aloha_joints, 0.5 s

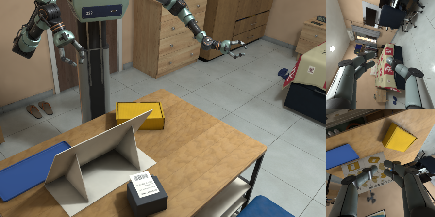R joints 20 36 129 55 -103 -61, 500 -251 324, 48 31 -82, -15 95 27, 13, tips 0 -16 145, 12 15 147, -12 15 147. L joints -25 63 76 -49 -45 142, 427 808 199, 59 80 -7, 11 -17 -98, 26, tips 0 22 145, 12 -21 146, -12 -21 146. Torso joints 820. Base. Camera 1784 -554 955, -71 43 -56, 47 88 7
[-0.436, 1.103, 1.318, -0.848, -0.786, 2.476, 0.20, 0.000, 0.022, 0.145, 0.012, -0.021, 0.146, -0.012, -0.021, 0.146, 0.341, 0.637, 2.255, 0.968, -1.797, -1.067, 0.11, 0.000, -0.016, 0.145, 0.012, 0.015, 0.147, -0.012, 0.015, 0.147, 0.820, 0.000, 0.000, 0.000]

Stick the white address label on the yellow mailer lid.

[-0.439, 1.106, 1.319, -0.847, -0.788, 2.478, 0.21, 0.000, 0.022, 0.146, 0.012, -0.021, 0.146, -0.012, -0.021, 0.146, 0.340, 0.640, 2.257, 0.970, -1.794, -1.065, 0.11, 0.000, -0.016, 0.145, 0.012, 0.015, 0.146, -0.012, 0.015, 0.146, 0.820, -0.013, 0.033, -0.063]
